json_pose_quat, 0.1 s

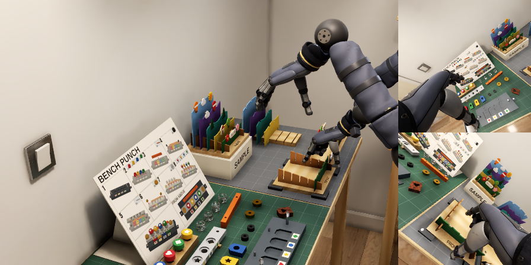R 391 90 90, 9 2 -100, 98 16 9, 66, tips 15 -10 124, 15 100 126, 6 43 74, -10 40 68, -21 38 62. L 404 459 432, 0 0 -100, -100 0 0, 96, tips 15 12 123, 21 -106 124, 4 -106 125, -13 -107 122, -28 -104 102. Base. Camera 50 1599 929, 42 -80 -43, -89 -45 -4
{"right": {"position": [0.391, 0.090, 0.090], "rotation": [0.029, 0.648, 0.760, 0.037], "gripper": 0.066, "thumb": [0.015, -0.010, 0.124], "index": [0.015, 0.100, 0.126], "middle": [0.006, 0.043, 0.074], "ring": [-0.010, 0.040, 0.068], "little": [-0.021, 0.038, 0.062]}, "left": {"position": [0.404, 0.459, 0.432], "rotation": [0.000, 0.707, -0.707, 0.000], "gripper": 0.096, "thumb": [0.015, 0.012, 0.123], "index": [0.021, -0.106, 0.124], "middle": [0.004, -0.106, 0.125], "ring": [-0.013, -0.107, 0.122], "little": [-0.028, -0.104, 0.102]}, "base": [0.000, 0.000, 0.000]}

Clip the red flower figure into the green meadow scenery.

{"right": {"position": [0.391, 0.086, 0.097], "gripper": 0.049, "thumb": [0.015, 0.004, 0.125], "index": [0.015, 0.091, 0.125], "middle": [0.006, 0.043, 0.075], "ring": [-0.010, 0.040, 0.067], "little": [-0.021, 0.039, 0.060]}}
